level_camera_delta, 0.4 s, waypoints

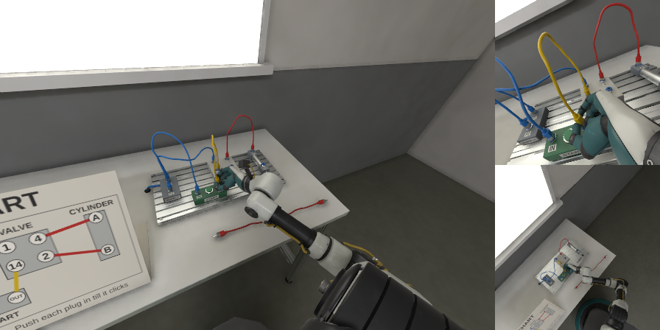R -86 502 477, -84 54 -5, -5 2 100, 1, tips 18 35 106, 19 59 107, 6 43 74, -10 40 65, -21 39 58. Base. Head -41 36. Camera 565, 5 65 76, 100 -7 0

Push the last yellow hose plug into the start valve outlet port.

R501500501500500499501t501511495i501492496m500500495r500500496l501500497 B500500500 E500500
